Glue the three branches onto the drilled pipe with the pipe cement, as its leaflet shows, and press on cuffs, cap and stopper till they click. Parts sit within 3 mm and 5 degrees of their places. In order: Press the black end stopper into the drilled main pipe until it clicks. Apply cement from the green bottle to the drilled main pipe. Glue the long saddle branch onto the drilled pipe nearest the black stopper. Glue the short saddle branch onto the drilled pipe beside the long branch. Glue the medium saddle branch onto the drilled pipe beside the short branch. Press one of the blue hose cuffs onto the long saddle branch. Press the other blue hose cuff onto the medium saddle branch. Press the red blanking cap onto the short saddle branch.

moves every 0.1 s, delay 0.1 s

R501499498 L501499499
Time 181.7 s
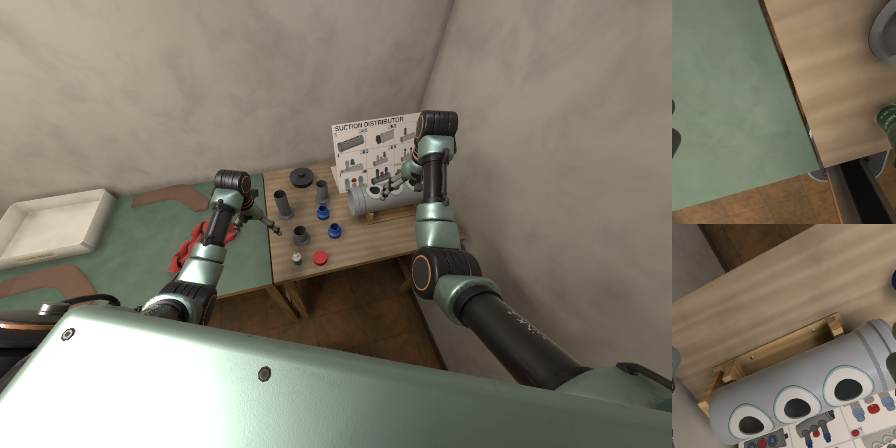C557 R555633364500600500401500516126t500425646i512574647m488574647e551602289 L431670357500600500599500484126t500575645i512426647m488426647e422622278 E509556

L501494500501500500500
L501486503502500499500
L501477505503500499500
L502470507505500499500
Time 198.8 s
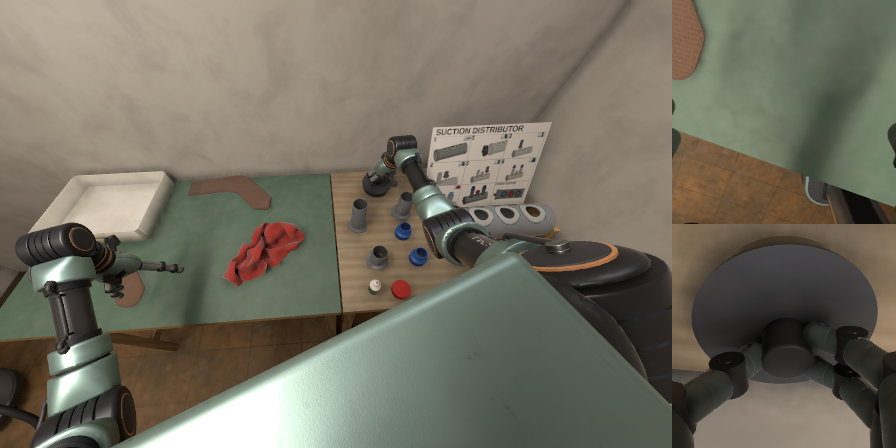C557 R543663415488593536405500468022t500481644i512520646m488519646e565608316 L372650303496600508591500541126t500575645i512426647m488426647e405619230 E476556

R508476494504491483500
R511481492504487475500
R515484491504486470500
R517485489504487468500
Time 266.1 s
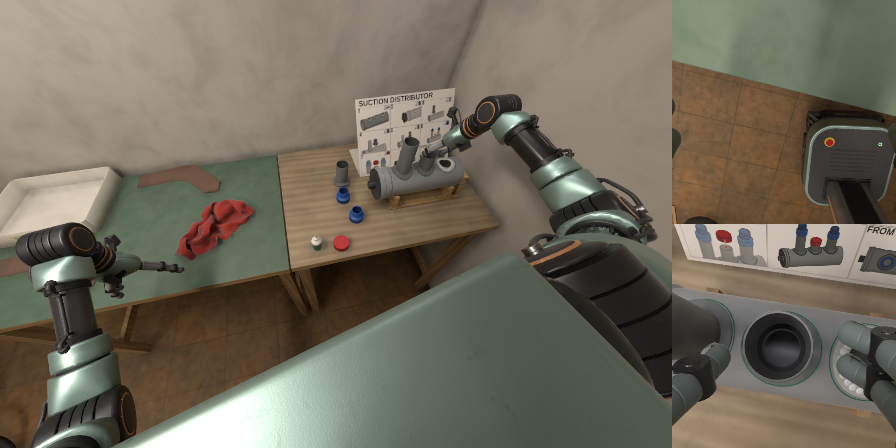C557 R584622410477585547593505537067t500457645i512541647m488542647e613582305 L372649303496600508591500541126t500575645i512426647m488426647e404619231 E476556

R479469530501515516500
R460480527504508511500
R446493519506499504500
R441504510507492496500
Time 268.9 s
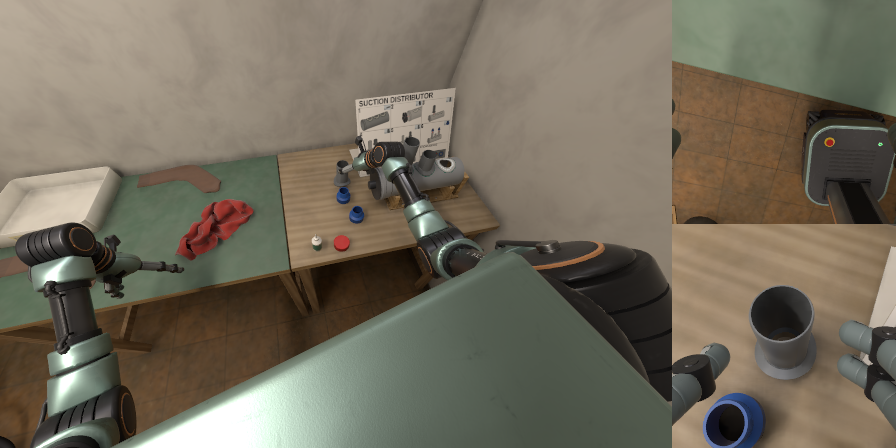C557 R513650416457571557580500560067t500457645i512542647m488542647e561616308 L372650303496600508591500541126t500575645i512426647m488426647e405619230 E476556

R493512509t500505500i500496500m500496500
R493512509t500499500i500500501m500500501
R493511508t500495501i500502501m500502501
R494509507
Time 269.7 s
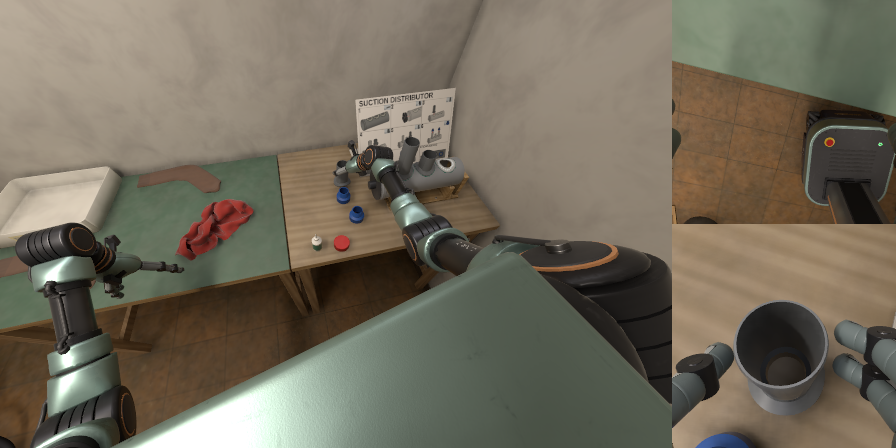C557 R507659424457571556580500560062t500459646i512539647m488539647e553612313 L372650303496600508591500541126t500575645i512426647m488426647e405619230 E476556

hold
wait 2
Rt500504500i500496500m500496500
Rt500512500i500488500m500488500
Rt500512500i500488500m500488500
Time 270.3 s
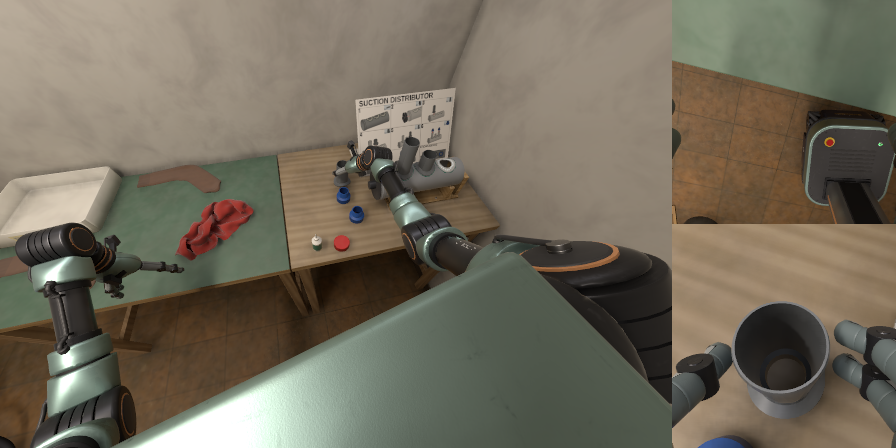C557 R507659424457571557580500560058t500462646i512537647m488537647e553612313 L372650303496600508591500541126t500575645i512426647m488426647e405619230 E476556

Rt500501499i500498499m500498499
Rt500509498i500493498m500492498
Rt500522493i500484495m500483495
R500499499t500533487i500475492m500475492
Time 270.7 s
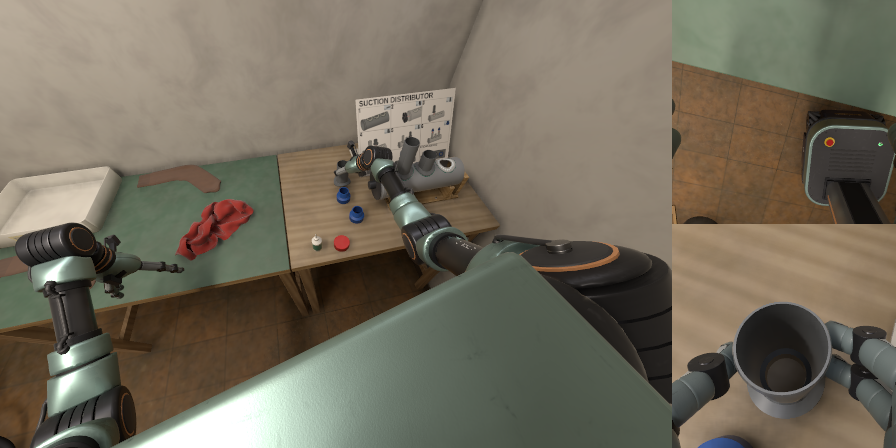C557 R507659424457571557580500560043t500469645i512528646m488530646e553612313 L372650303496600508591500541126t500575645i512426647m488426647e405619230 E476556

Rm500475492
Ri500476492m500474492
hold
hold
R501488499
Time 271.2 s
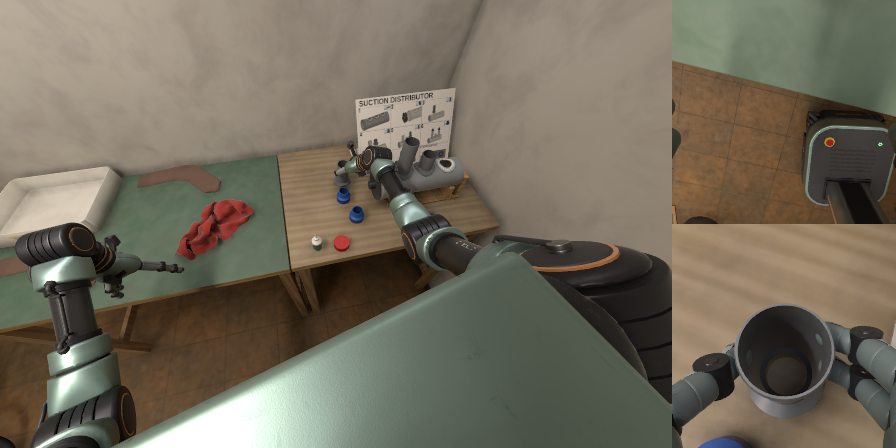C557 R507659424457571557580500560040t500471644i512527646m488530646e553612314 L372650303496600508591500541126t500575645i512426647m488426647e405619230 E476556

R502477500500501500500
R511468503499504499500
R523465505497508498500
R536463508495513497500
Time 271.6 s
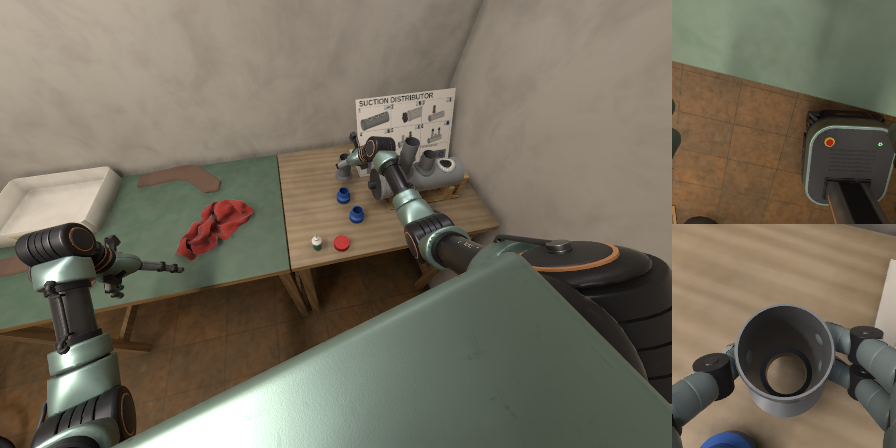C557 R513647425462572558584500555040t500471644i512527646m488530646e556611315 L372650303496600508591500541126t500575645i512426647m488426647e405619230 E476556

R544466509494518497500
R548468510495521496500
R549469508496523495500
R550469506498526495500
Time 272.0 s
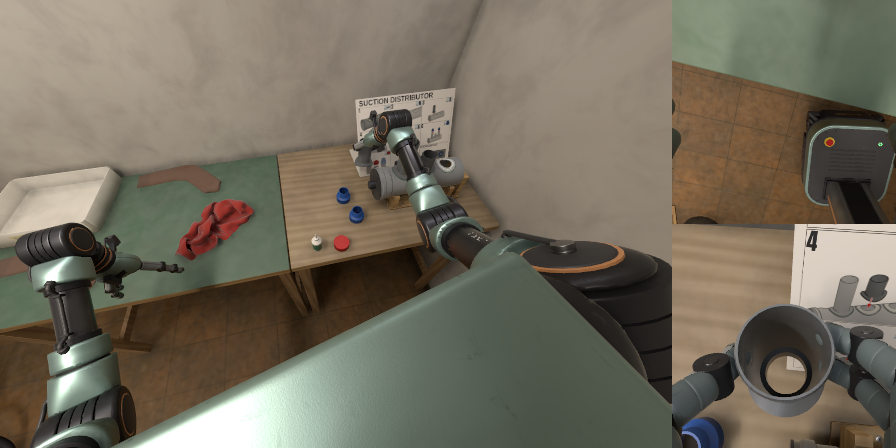C557 R533634430485579560596498527040t500471644i512527646m488530646e562606319 L372650303496600508591500541126t500575645i512426647m488426647e405619230 E476556

R551470505500528495500
R551474503502528496500
R552478501505528497500
R556481499507529497500
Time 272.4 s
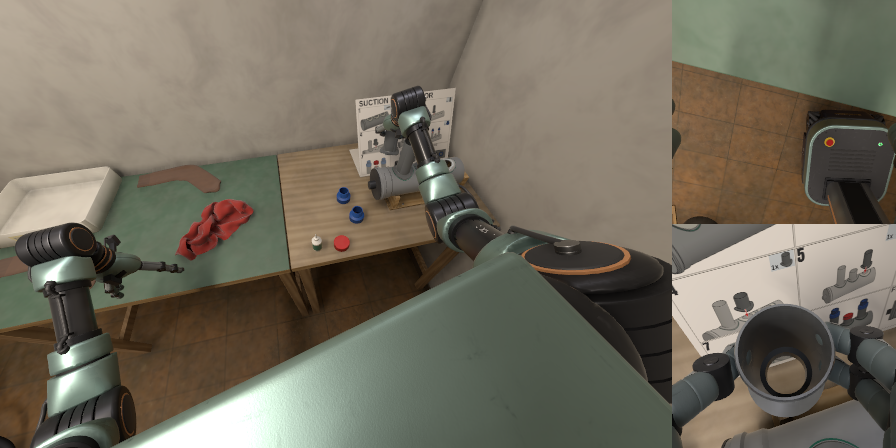C557 R557622432516577562598493484040t500471644i512527646m488530646e566602322 L372650303496600508591500541126t500575645i512426647m488426647e405619230 E476556

R555485496508528497500
R556488492509528497500
R555491488509529498500
R551495481507529500500
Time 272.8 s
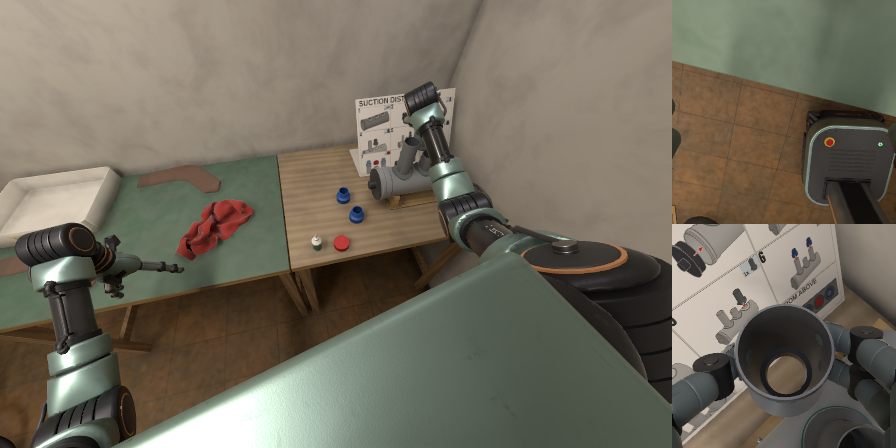C557 R583617429545568558582495443040t500471644i512527646m488530646e573601321 L372650303496600508591500541126t500575645i512426647m488426647e405619230 E476556

R544501475504527502500
R536505472501525504500
R526508474498521505500
R517509479498515505500
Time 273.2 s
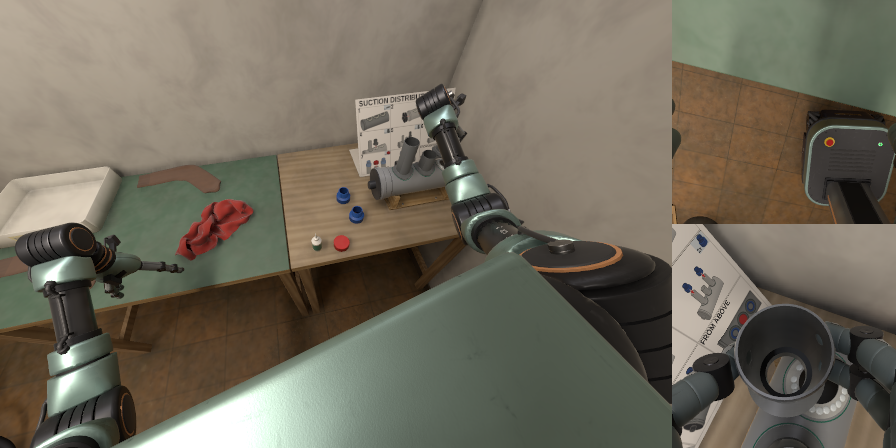C557 R599619418560570540556500417040t500471644i512527646m488530646e579600319 L372649303496600508591500541126t500575645i512426647m488426647e405619230 E476556

R510507485498510504500
R505502492
hold
R499499499500500500500
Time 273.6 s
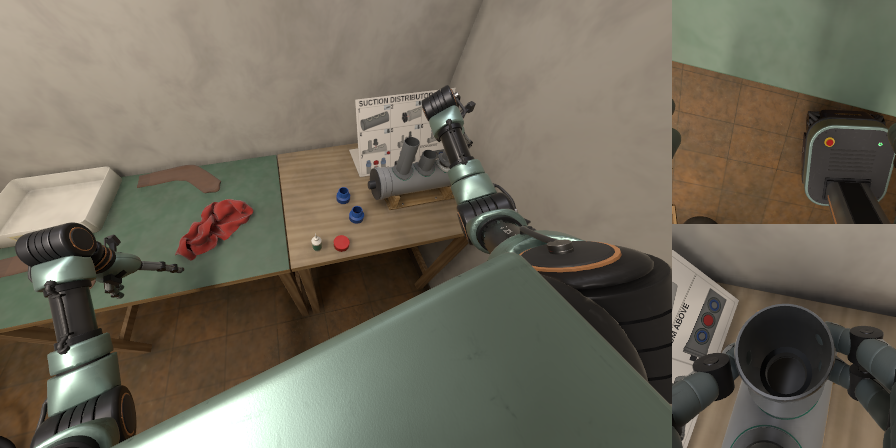C557 R602621414560572533548500412040t500471644i512527646m488530646e580599319 L372650303496600508591500541126t500575645i512426647m488426647e405619230 E476556

hold
hold
R500501498499501501500
R501503498498501502500
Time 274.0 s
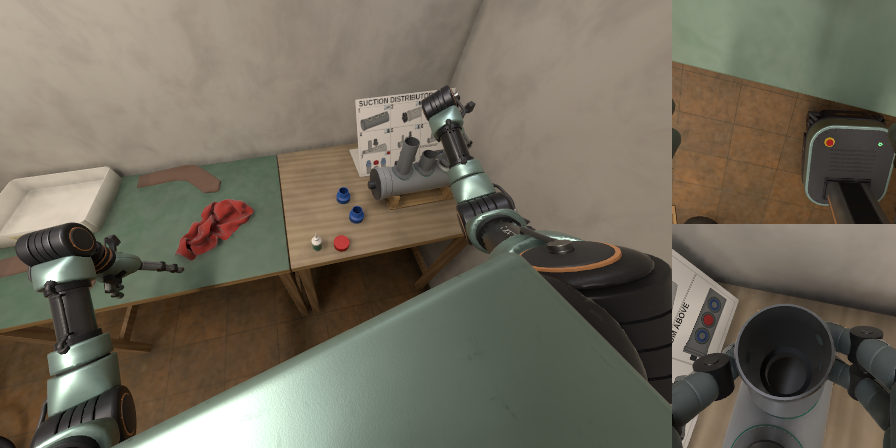C557 R602622414560573532547500412040t500471644i512527646m488530646e580599319 L372650303496600508591500541126t500575645i512426647m488426647e405619230 E476556

R501503499
R500503499
R500504499
R500504498
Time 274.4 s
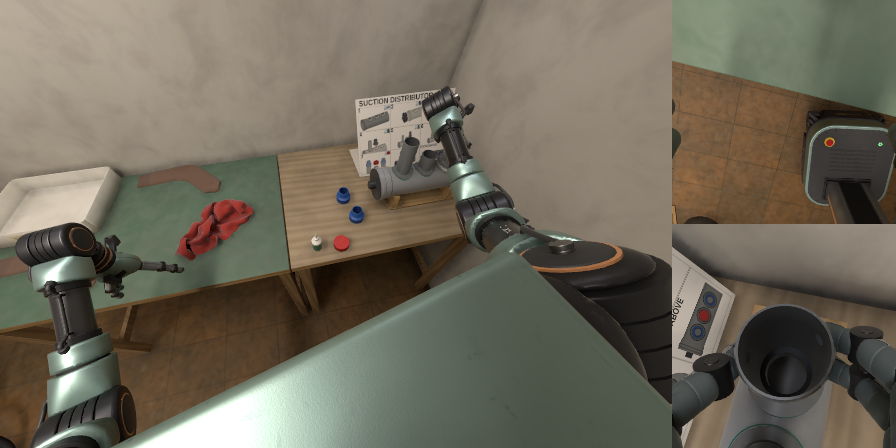C557 R602624414559574531547499412040t500471644i512527646m488530646e580599319 L372650303496600508591500541126t500575645i512426647m488426647e405619230 E476556

R500503498
R500502498
R500501499
hold
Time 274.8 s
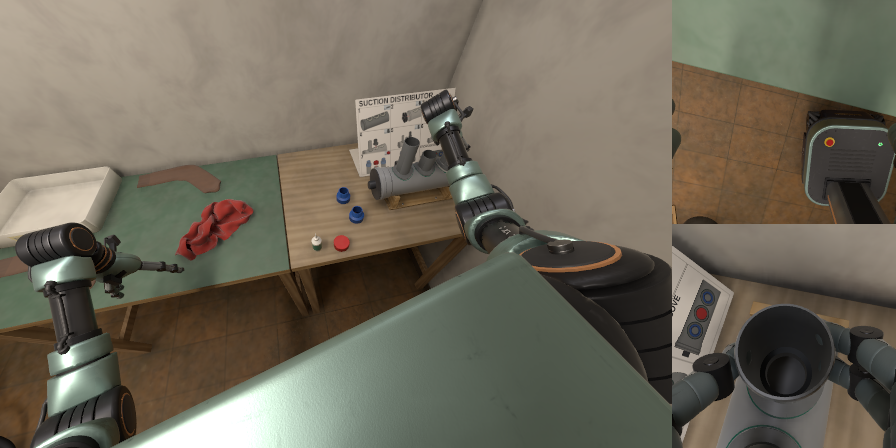C557 R602626414559574531547499412040t500471644i512527646m488530646e580600319 L372650303496600508591500541126t500575645i512426647m488426647e405619230 E476556

hold
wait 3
R500498497
hold
hold
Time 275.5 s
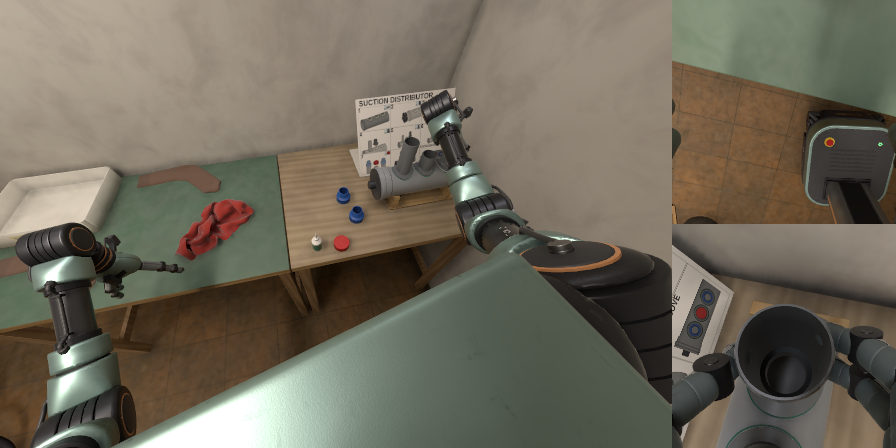C557 R602626414559574531547499412040t500471644i512527646m488530646e580600319 L372650303496600508591500541126t500575645i512426647m488426647e405619230 E476556

hold
R500500499
R500501498
R499502498
R500503498
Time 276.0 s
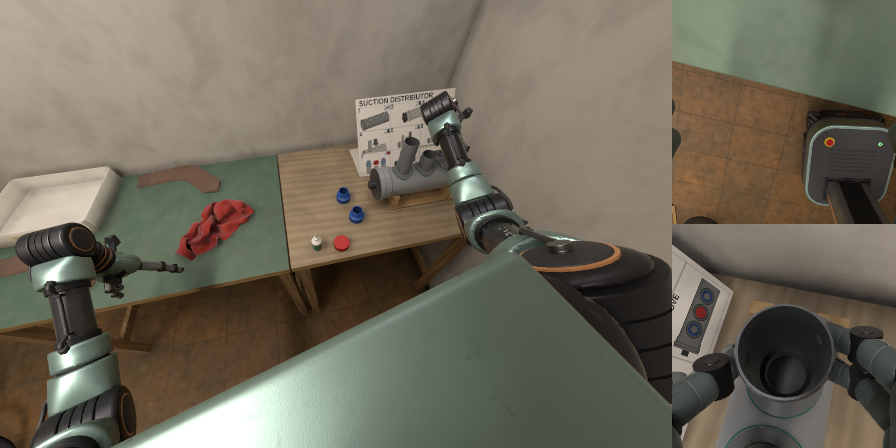C557 R602627414559574531547499412040t500471644i512527646m488530646e580600318 L372650303496600508591500541126t500575645i512426647m488426647e405619230 E476556

R500504498
R500504499
hold
R500504498
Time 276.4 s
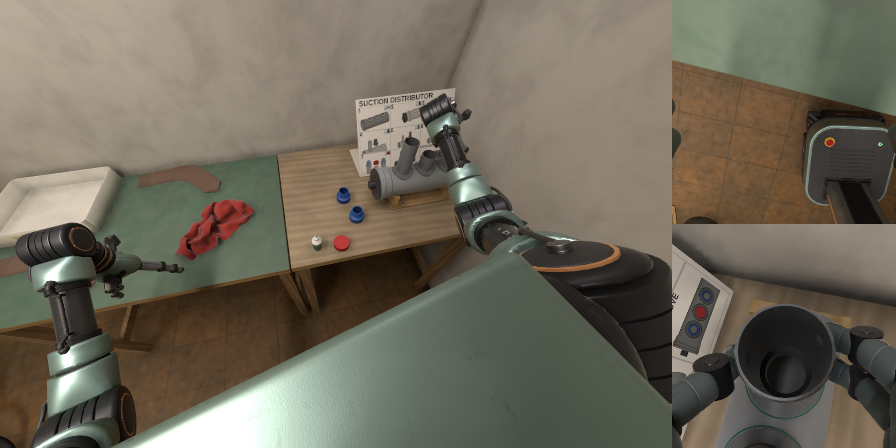C557 R602627415560574532547500412040t500471644i512527646m488530646e580600319 L372650303496600508591500541126t500575645i512426647m488426647e405619231 E476556

hold
hold
R501499499500500500500
hold
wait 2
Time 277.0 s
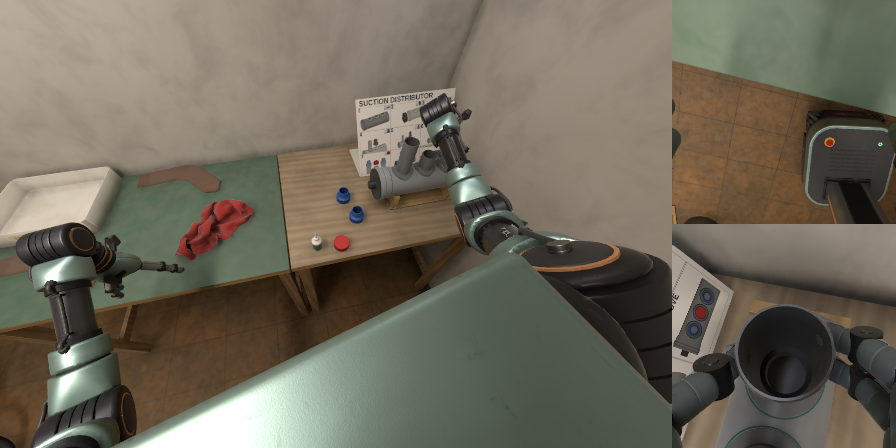C557 R602627414560574532547500412040t500471644i512527646m488530646e580600318 L372650303496600508591500541126t500575645i512426647m488426647e405619230 E476556

hold
R500500499
hold
R500501499
hold
Rt500530489i500475491
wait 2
R501499499
R501498499
R500497499
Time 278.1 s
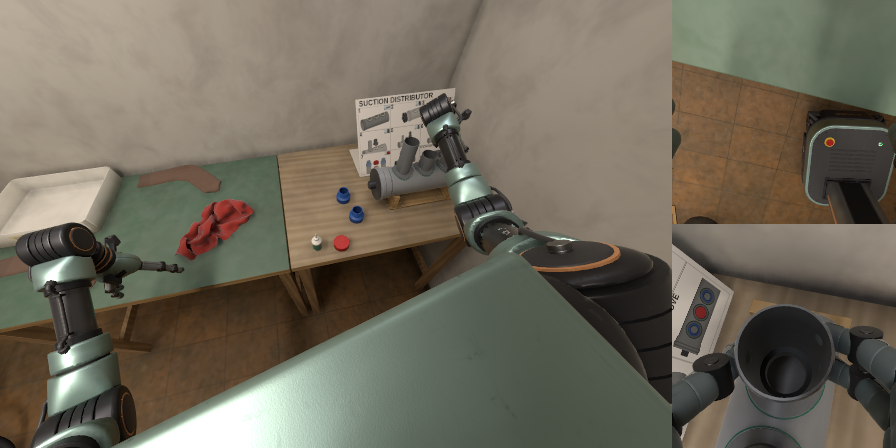C557 R602627414560574532547500412040t500471645i512527646m488529646e580600318 L372650303496600508591500541126t500575645i512426647m488426647e405619230 E476556

hold
hold
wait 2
R501499498t500516496i500487497m500486497
Rt500500499i500499500m500499500
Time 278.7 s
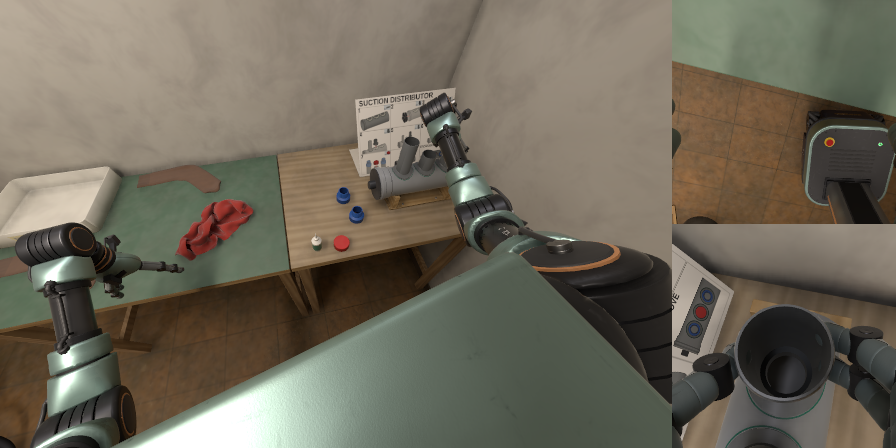C557 R602627414560574532547500412041t500470645i512527646m488530646e580600318 L372650303496600508591500541126t500575645i512426647m488426647e405619230 E476556

Rt500499500i500501500m500501500
R500500499t500498500i500503500m500503500
Rt500498500i500504500m500504500
R499498498t500493500i500509500m500508500
R494491495t500493500m500506500
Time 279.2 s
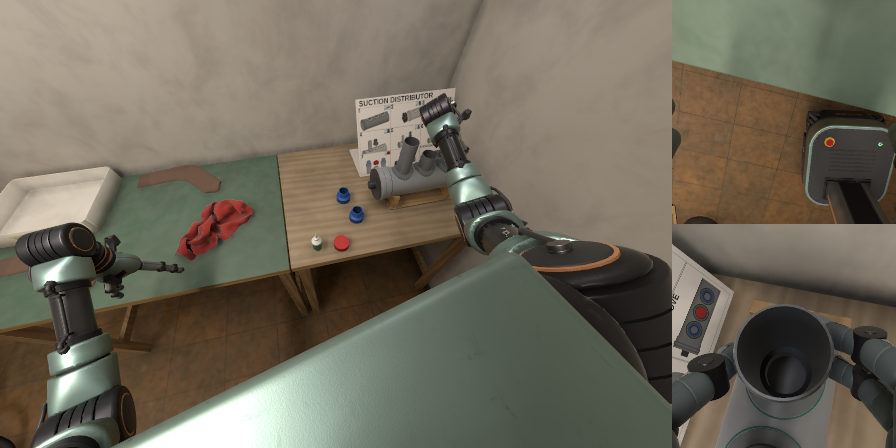C557 R602627414560574532547500412048t500467645i512531646m488533646e579601318 L372650303496600508591500541126t500575645i512426647m488426647e405619230 E476556

R488483493
R485480491
R481478490501500500500
R474477489504500500500
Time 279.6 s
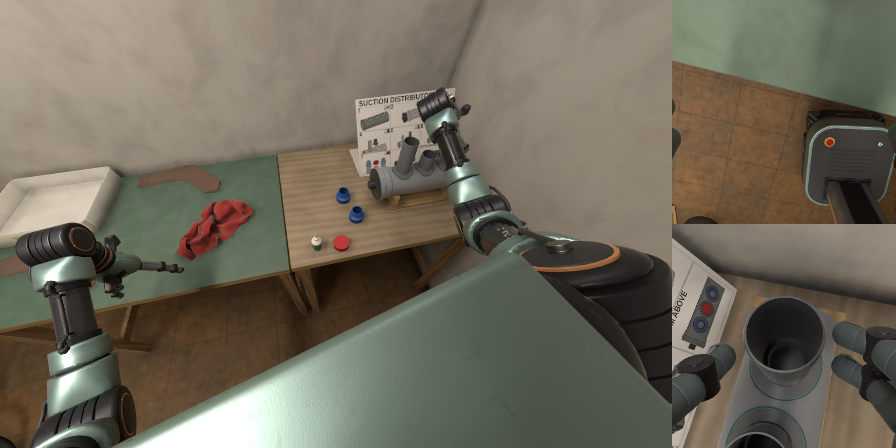C557 R597620411560573532547500412060t500461645i512538646m488538646e578601318 L372650303496600508591500541126t500575645i512426647m488426647e405619230 E476556

R467477488507500501500
R459478485510500502500
R452479482513498504500
R449483480512495505500t500500501
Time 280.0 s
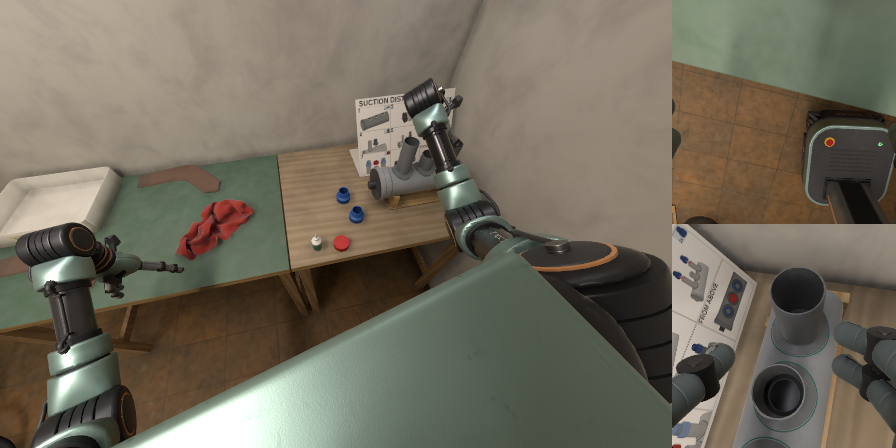C557 R580611406558570542548512413060t500461645i512538646m488538646e572607315 L372650303496600508591500541126t500575645i512426647m488426647e405619230 E476556

R448491478509491506500
R452503479504487505500
R455514479499484503500
R459525478494481500500
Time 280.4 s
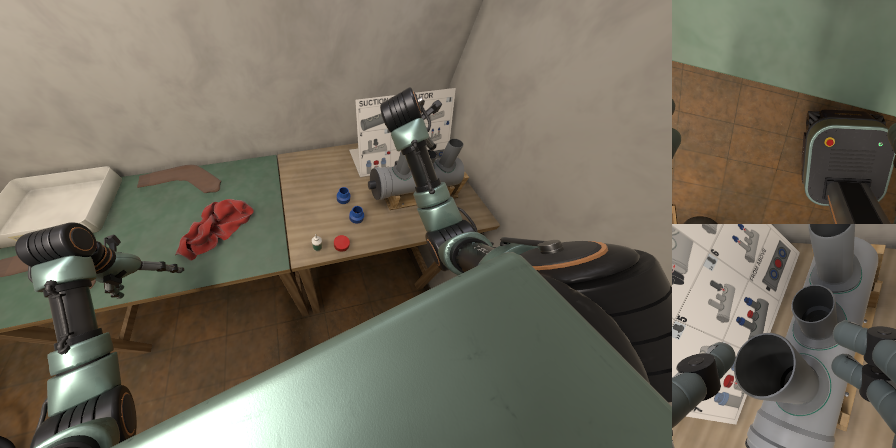C557 R558609398544569558560525424060t500460646i512538646m488538646e563616307 L372650303496600508591500541126t500575645i512426647m488426647e405619230 E476556

R463533477491479498500
R467538477490478497500
R468541476489478497500
R470541476489478497500
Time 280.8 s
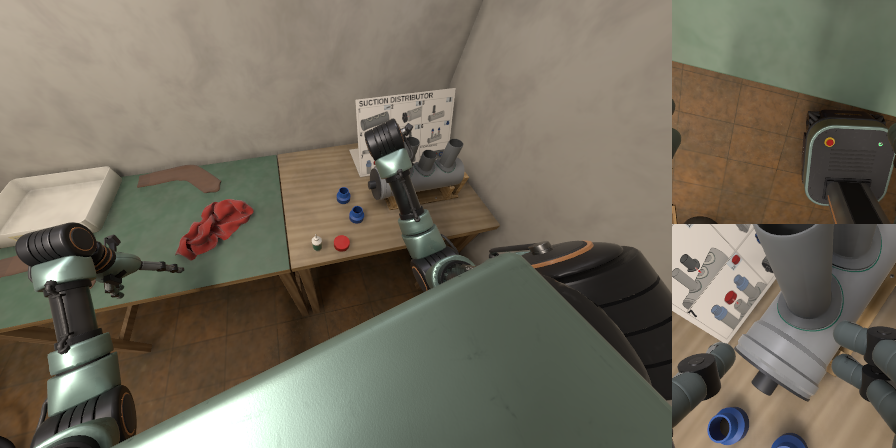C557 R541625388528576559582514444060t500461646i512538646m488538646e556625293 L372650303496600508591500541126t500575645i512426647m488426647e405619230 E476556

R472542476490478497500
R474540476492478497500
R475538476492479498500
R478532479494483499500
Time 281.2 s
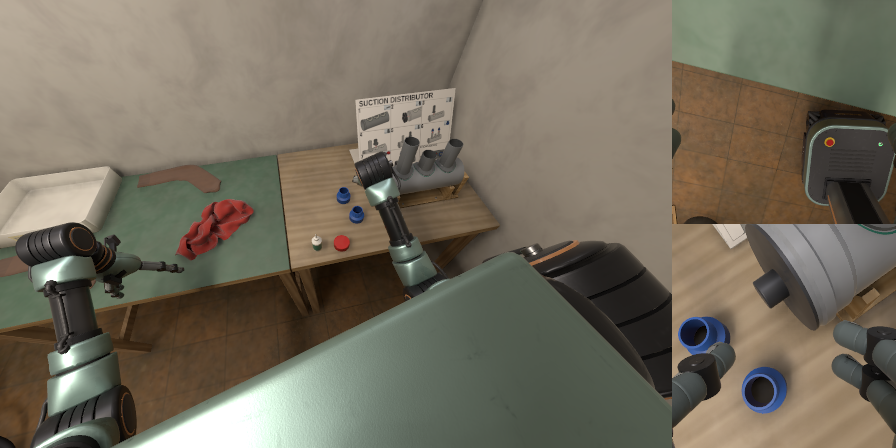C557 R528644377513583554596503474060t500461646i512538646m488538646e552629279 L372650303496600508591500541126t500575645i512426647m488426647e405619230 E476556

R482526483496486499500
R487520486497489500500
R492513490498493500500
R497506495499496500500
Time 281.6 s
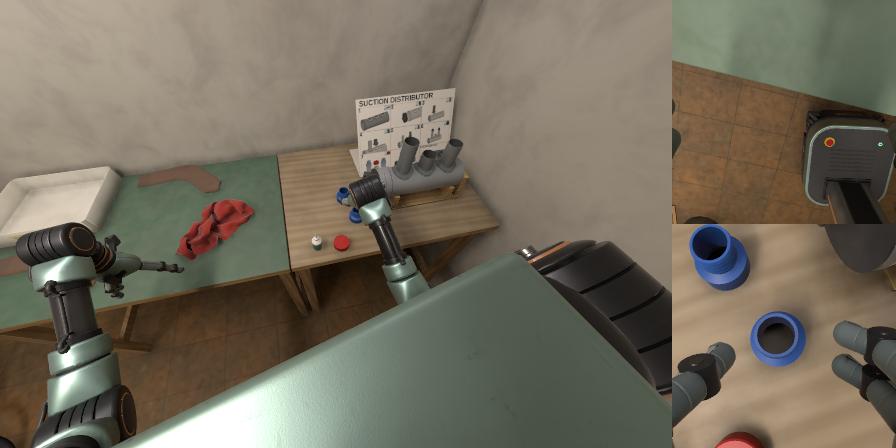C557 R521655371503586551600500493060t500461646i512538646m488538646e550631272 L372650303496600508591500541126t500575645i512426647m488426647e405619231 E476556

hold
hold
hold
hold
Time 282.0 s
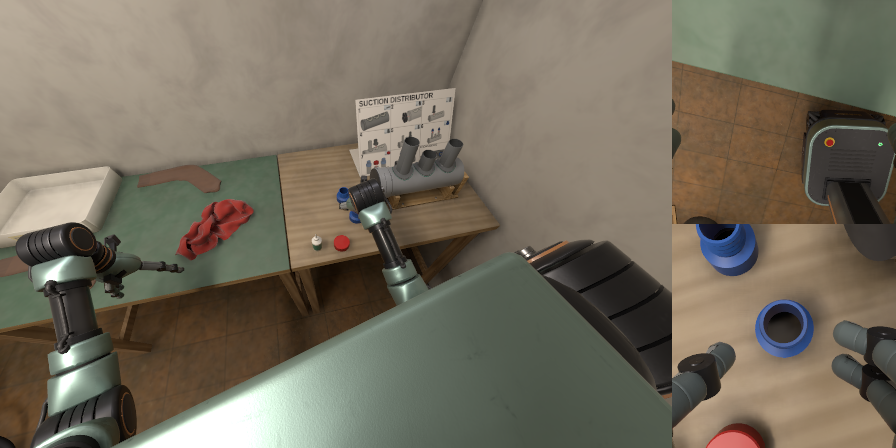C557 R520656370502586550600500495060t500461646i512538646m488538646e550631272 L372650303496600508591500541126t500575645i512426647m488426647e405619231 E476556

hold
R501499500
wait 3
R501509504t500501499i500499500m500499500
R502518509500501500500t500509499i500493500m500493500
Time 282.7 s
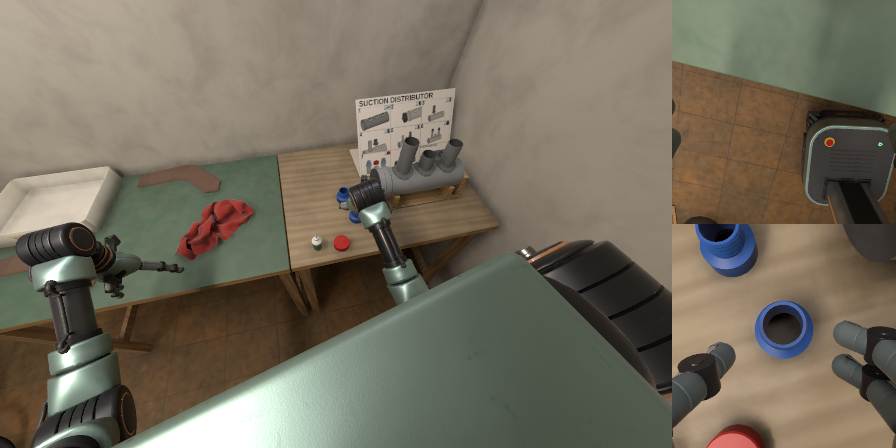C557 R520657371502586550600500495060t500461646i512538646m488538646e551631273 L372650303496600508591500541126t500575645i512426647m488426647e405619231 E476556

R502519511t500503500i500497500m500497500
R501517510t500508499i500494499m500493499
R501516509t500499500i500500501m500499500
R501513507i500500501
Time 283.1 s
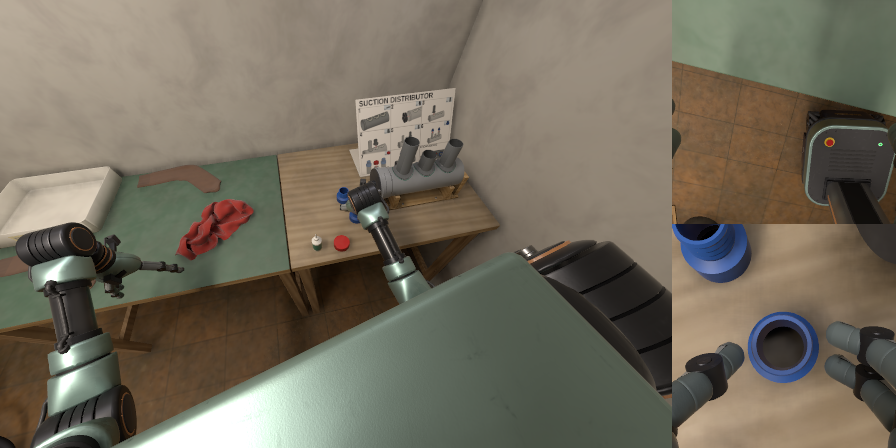C557 R520666376503587550600500494047t500468645i512533646m488532646e551630275 L372650303496600508591500541126t500575645i512426647m488426647e405619230 E476556

R501507503
hold
hold
Rm500501500
Rt500504500i500495499m500496500
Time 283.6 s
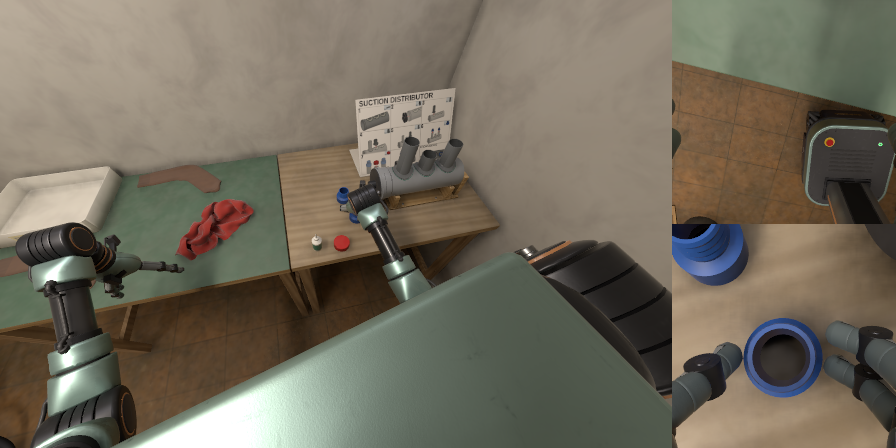C557 R520668377503586550600500494051t500465645i512534647m488533646e551630276 L372650303496600508591500541126t500575645i512426647m488426647e405619231 E476556

Rt500511500i500488499m500488500
Rt500511500i500488500
Ri500494500m500494500
Rt500507498i500496499m500495498
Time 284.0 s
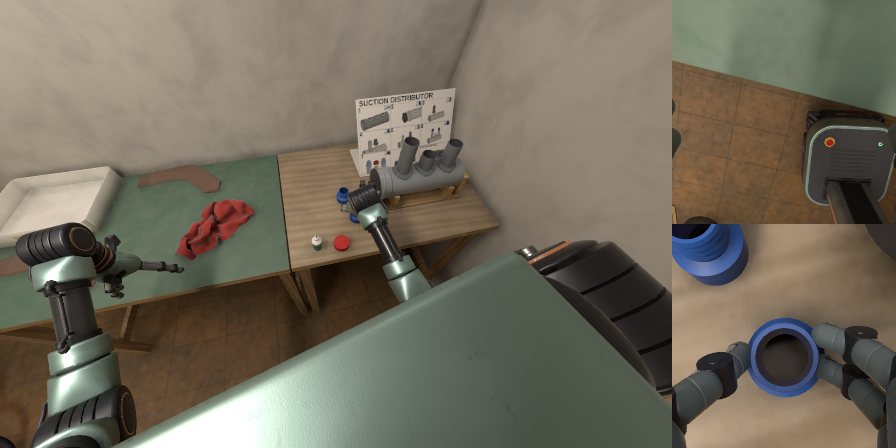C557 R520668377503586550600500494035t500473646i512524647m488525647e551630276 L372650303496600508591500541126t500575645i512426647m488426647e405619231 E476556

Rt500519493i500487495m500486495
Rt500530486i500479491m500477491
Ri500479492
Rt500530487i500478492m500475491
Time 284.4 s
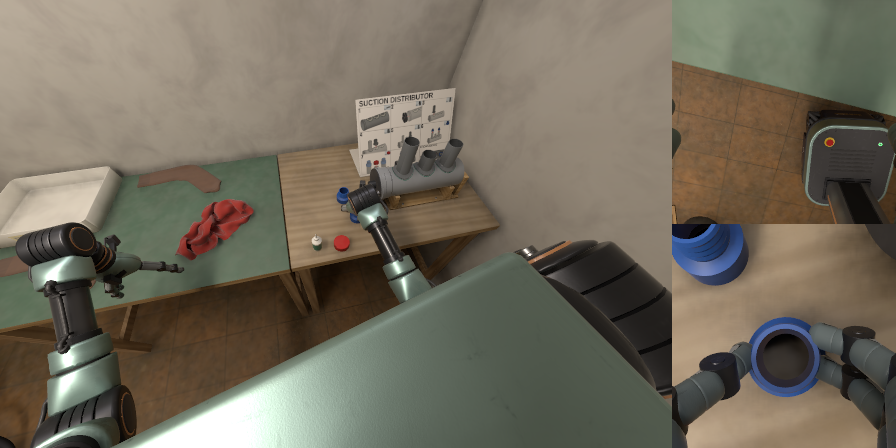C557 R520668377503587550600500494031t500475644i512523645m488524646e551630276 L372650303496600508591500541126t500575645i512426647m488426647e405619231 E476556

hold
hold
R501488500
R501476501
R504464505500498501500
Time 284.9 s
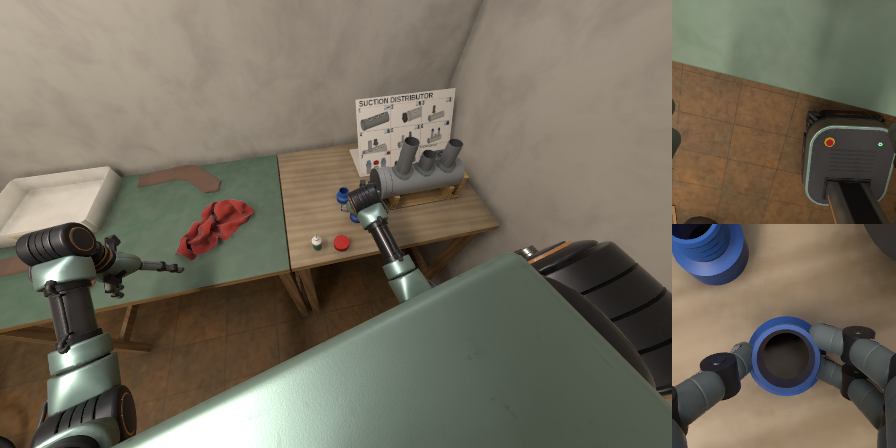C557 R520664377503586550600500494031t500475644i512523645m488524646e551630277 L372650303496600508591500541126t500575645i512426647m488426647e405619231 E476556

R507457509499496502500
R512450515499494502500
R516445519500492502500
R518444520500491501500
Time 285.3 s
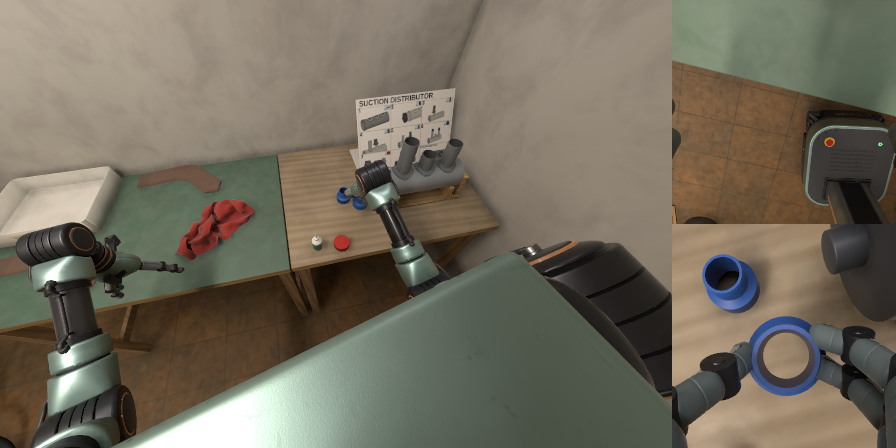C557 R524645382497587550600502501031t500476644i512523645m488524646e561625291 L372650303496600508591500541126t500575645i512426647m488426647e405619231 E476556

R520445519500490500500
R522445518501490499500
R524446517502491498500
R526449516502493498500
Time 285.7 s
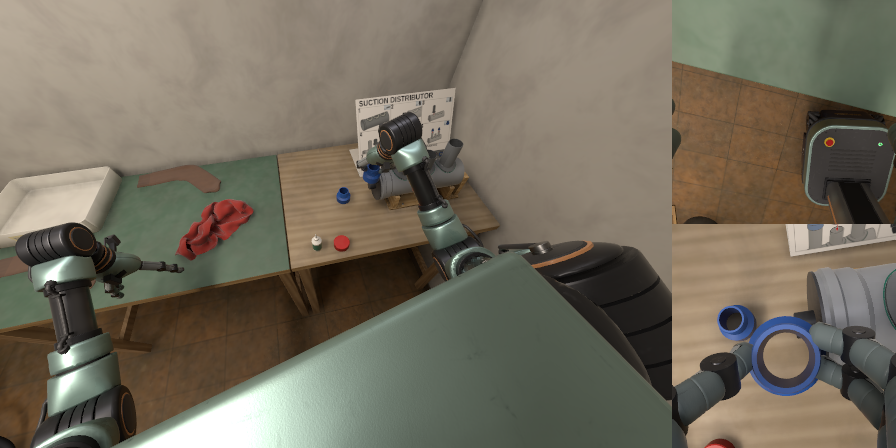C557 R533620391490586550599502516031t500476644i512523645m488524646e576612308 L372650303496600508591500541126t500575645i512426647m488426647e405619230 E476556

R529449517502494498500
R534454517502495499500
R537465517500497499500
R537480515498500499500
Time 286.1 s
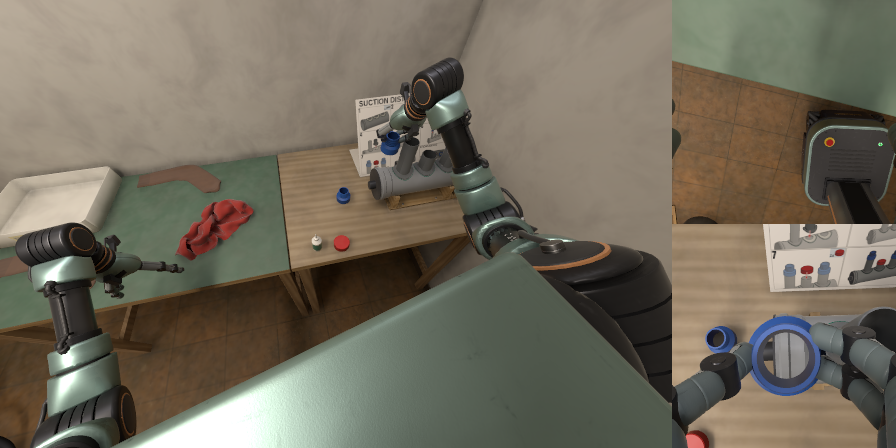C557 R546600399488585551597499524031t500476644i512523645m488524646e589596317 L372650303496600508591500541126t500575645i512426647m488426647e405619230 E476556

R534495512498502500500
R525504508498502500500
R517506505497502500500
R508503502
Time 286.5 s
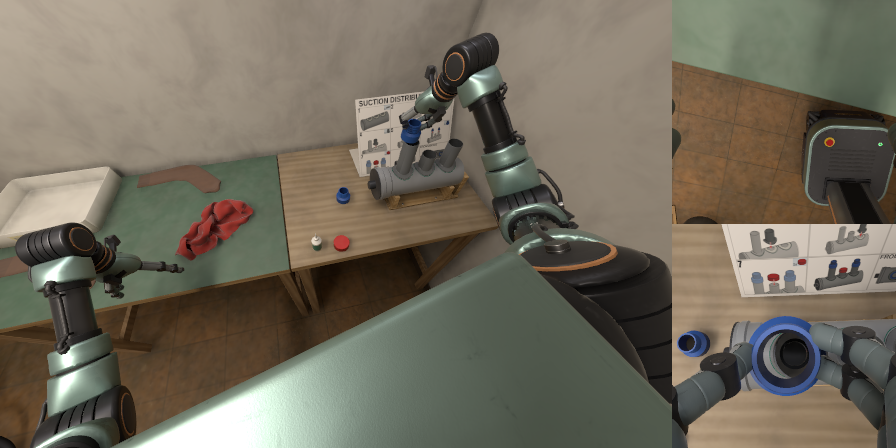C557 R559599404490587547597499523031t500476644i512523645m488524646e595590317 L372650303496600508591500541126t500575645i512426647m488426647e405619230 E476556

R502500499
hold
R500499498
hold
